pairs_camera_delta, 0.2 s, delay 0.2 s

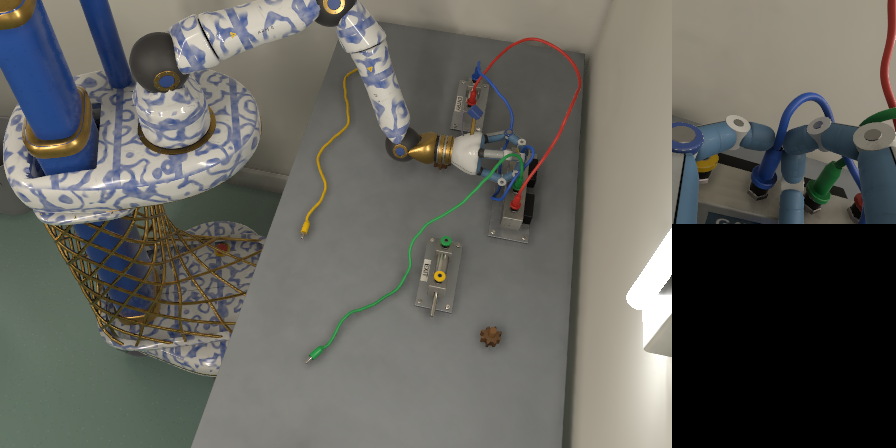R 382 -127 1420, 97 15 -19, -22 87 -44, 7, tips 0 -16 133, 9 2 130, -1 8 129. Base. Camera 1174, 0 -58 -82

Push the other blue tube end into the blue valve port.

position x=-33 y=-3 z=-4 rotation rx=-0.6 ry=-2.0 rz=+0.2 grip=+30 thumb thumb_x=+0 thumb_y=-10 thumb_z=-1 index index_x=+13 index_y=+10 index_z=+2 middle middle_x=-31 middle_y=+6 middle_z=+3 | base forward=+0 left=+0 turn_left=+0.0
